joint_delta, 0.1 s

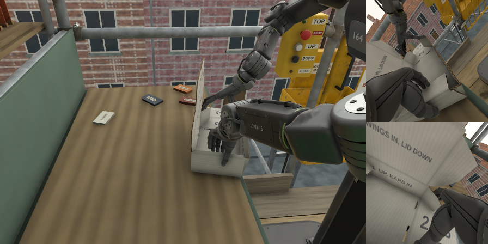R joints 14 63 -59 126 8 -68 101, 377 -244 76, 0 19 -98, 89 -44 -9, 81, tips 13 -31 89, 17 112 88, 3 111 90, -11 111 88, -26 105 69. L joints 69 21 -109 92 73 -33 -21, 426 -39 71, 12 8 -99, 7 99 9, 46, tips 11 -8 105, 18 -66 105, 4 -68 105, -11 -65 103, -23 -62 92. Torso joints 841. Base. Camera 605 507 559, -10 -83 -56, -99 11 1

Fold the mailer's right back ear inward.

R482490493496436498519500t500500500i500495503m500500500r500500501l500500499 L502500500503494497509485t502494500i500501500m500502500r500501499l500500500 B500500500
